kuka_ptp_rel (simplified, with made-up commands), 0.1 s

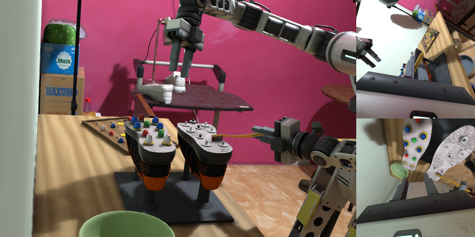R joints 104 16 -94 55 -66 72 -86, 604 -31 1136, 18 43 -88, -79 -47 -39, 40. L joints 43 59 -83 124 -93 -10 -115, 381 33 992, 46 -88 -9, -20 0 -98, 8. Torso joints 459. Base. Camera 920 1096 1350, -27 -92 -28, -96 24 12

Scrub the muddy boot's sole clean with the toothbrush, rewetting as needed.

R: PTP_REL {A1 -0.06, A2 -0.10, A3 0.01, A4 -0.23, A5 0.03, A6 0.05, A7 -0.13}
L: PTP_REL {A1 4.30, A2 -1.25, A3 -2.32, A4 -3.19, A5 -7.52, A6 -0.11, A7 10.13}
L: GRIP(0.1)
